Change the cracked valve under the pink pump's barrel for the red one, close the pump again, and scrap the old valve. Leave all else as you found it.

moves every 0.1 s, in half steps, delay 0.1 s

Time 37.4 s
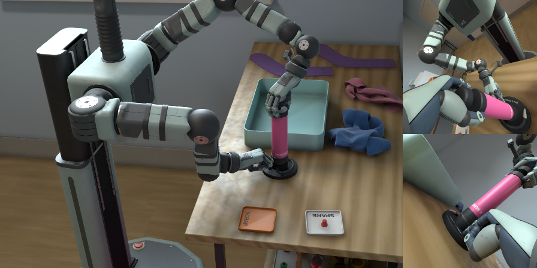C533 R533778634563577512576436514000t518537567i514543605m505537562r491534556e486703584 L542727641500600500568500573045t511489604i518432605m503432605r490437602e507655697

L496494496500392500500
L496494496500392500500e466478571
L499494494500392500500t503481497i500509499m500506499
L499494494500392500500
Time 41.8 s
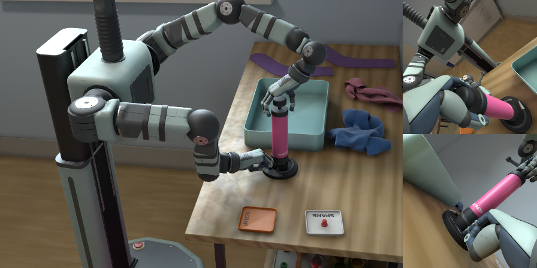C533 R533778634563577512576436514000t518537567i514543605m505537562r491534556e486703583 L543727641500600500599500490055t513495604i518427605m504427605r490427602e510664676

Ri501495498 L500500500500592500500t500495500i500505500m500505500r500505500
Ri501495498 L500500500500576500500t500495500i500505500m500505500r500505500
Ri501495498 L500500502500542500500t500501500i500502500m500505500r500505500
Ri501495498 L500500502500514500500t500499500i500501500m499500500r500505500
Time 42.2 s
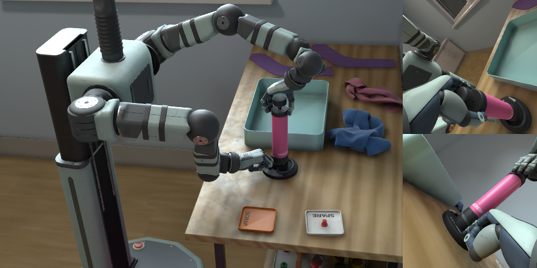C533 R533778634563577512576436514000t518537567i514543605m505537562r491534556e486703583 L543727640500600500580500440047t513491604i518431605m503432605r490433602e508666667

Ri501495498 Lt500492500i500504500m500501500
Ri500495498 L500500500500500500500t500484498i500507499m500503499
L498500500500498500500t501478497i500511499m501506499
L498500502500486500500t501473494i500515498m501508498
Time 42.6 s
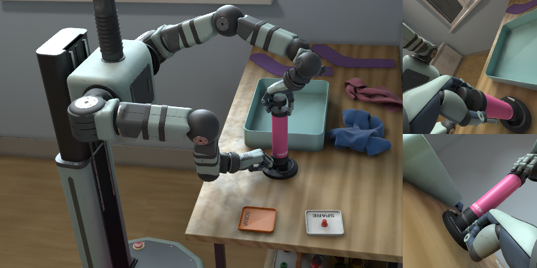C533 R533778634563577512576436514000t518537567i514543605m505537562r491534556e486703583 L543727640500600500580500440045t513489604i518432605m503431605r490436602e508666666

Ri501495498 L498500504500466500500t501473494i499516498m501509498
Ri501495498 L496500504500436500500t502471493i499518497m500511498r500502500
Ri501495498 L496498504500408500500
Ri501495498 L494498501500396500500t504471493
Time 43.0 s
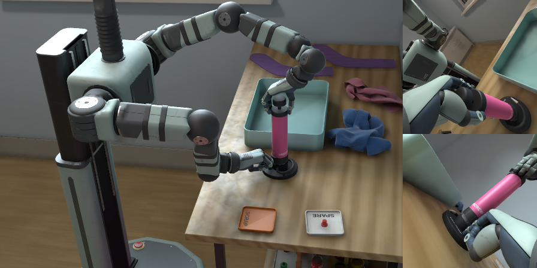C533 R533778634563577512576436514000t518537567i514543605m505537562r491534556e486703583 L543727641500600500598500479044t511489605i518433605m503432605r490437602e510664674

L494498499502392500500
Ri500495498 L496498500502392500500
L496496498500392500500
L496496498498392500500
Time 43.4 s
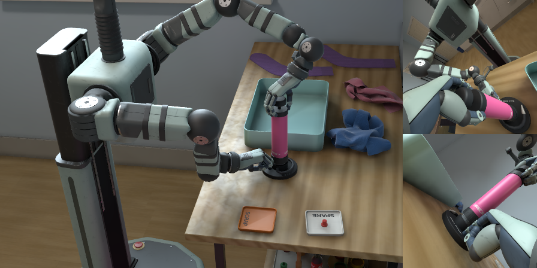C533 R533778634563577512576436514000t518537567i514542605m505537562r491534556e486703583 L542727641500600500578500563044t512489605i518433605m503432605r490438602e508657691

L496496498498392500500
Ri500496498 L498496498500392500500e469472582
L498496496500392500500
L500496496500392500500
